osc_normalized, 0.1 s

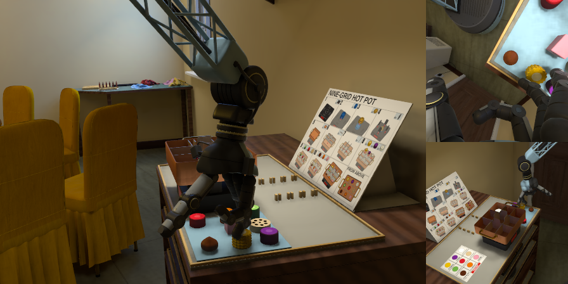R 564 -329 78, -25 -6 -97, 93 25 -25, 151, tips 0 -117 161, 30 112 167, 0 57 178, -30 -25 119. Camera 254 -1009 424, 40 89 -23, 90 -42 -4

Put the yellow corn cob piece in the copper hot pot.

[0.004, -0.002, -0.011, 0.000, 0.000, 0.000, -0.98, 0.000, 0.000, 0.000, 0.000, 0.000, 0.000, 0.000, 0.000, 0.000, 0.000, 0.000, 0.000]
